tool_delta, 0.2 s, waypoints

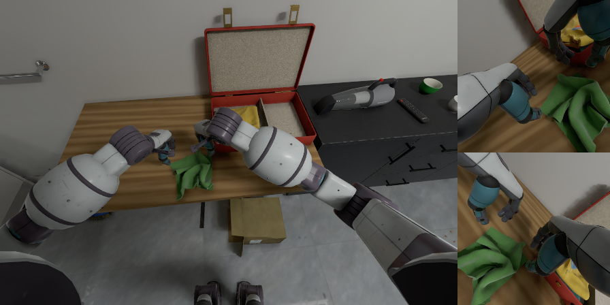R -85 627 446, 1 100 -1, -49 1 87, 34, tips 21 31 153, 30 86 154, 5 86 154. L -238 646 419, 0 100 -1, -2 -1 -100, 35, tips 22 -31 153, 30 -86 154, 6 -85 154. Base. Head 0 56. Camera 728, 0 83 56, 100 0 0

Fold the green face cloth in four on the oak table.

R499504502499500502501t500500500i500500500m500500500 L501496503501500497499t500501500i500500500m500499500 B500500500
